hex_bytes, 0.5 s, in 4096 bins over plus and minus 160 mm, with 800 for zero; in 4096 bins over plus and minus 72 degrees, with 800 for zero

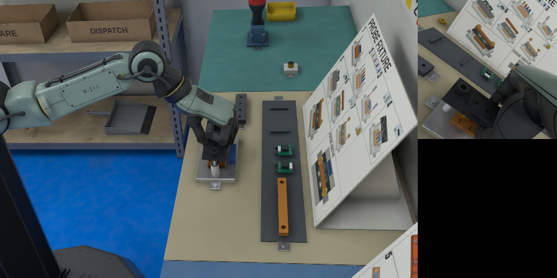R -36 716 888, 0 100 0, 100 0 -9, 11, tips 20 35 146, 21 76 148, 8 54 76, -14 51 67. Camera 771, -5 62 78, 100 8 0

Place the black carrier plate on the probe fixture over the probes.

8017FE806800800800E337E670E8337E38CF836800800800800800800
